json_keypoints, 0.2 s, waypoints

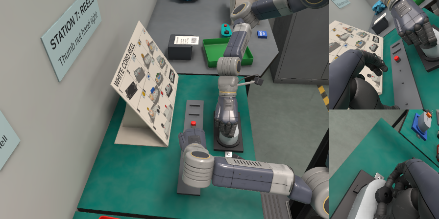R 335 26 56, -1 0 -100, 2 100 0, 15, tips 16 25 106, 17 66 108, 6 44 70, -10 40 63, -21 40 57. L 452 166 122, 4 -34 -94, -9 94 -34, 65, tips 15 -7 125, 24 -87 126, 7 -86 125, -10 -40 66, -21 -39 60. Base. Camera 459 691 794, 12 -72 -69, -99 -11 -6
{"right": {"points": [335.7, 26.6, 176.3, 334.4, 8.7, 56.4, 335.0, 44.0, 56.3], "thumb": [16.4, 24.7, 106.2], "index": [17.3, 66.3, 107.7], "middle": [6.1, 43.8, 70.2], "ring": [-9.8, 40.4, 62.8], "little": [-21.4, 39.9, 56.7]}, "left": {"points": [447.3, 206.6, 234.8, 447.9, 205.7, 107.5, 455.5, 126.4, 136.4], "thumb": [15.3, -6.6, 124.5], "index": [23.8, -86.6, 125.5], "middle": [6.9, -86.1, 125.4], "ring": [-10.0, -39.8, 65.7], "little": [-21.3, -38.7, 60.0]}, "base": [0.0, 0.0, 0.000]}

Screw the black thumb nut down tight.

{"right": {"points": [334.7, 27.3, 175.8, 327.9, 11.1, 55.9, 340.6, 42.1, 55.7], "thumb": [16.6, 25.7, 105.8], "index": [17.2, 64.8, 107.1], "middle": [6.0, 43.8, 71.5], "ring": [-9.8, 40.4, 63.3], "little": [-21.0, 39.3, 58.3]}, "left": {"points": [447.3, 205.9, 234.6, 448.0, 204.9, 107.4, 455.5, 125.9, 136.0], "thumb": [15.4, -6.9, 124.5], "index": [23.8, -86.2, 125.5], "middle": [6.9, -86.3, 125.4], "ring": [-10.1, -39.9, 65.1], "little": [-21.7, -39.6, 59.3]}, "base": [-0.4, 0.1, 0.000]}
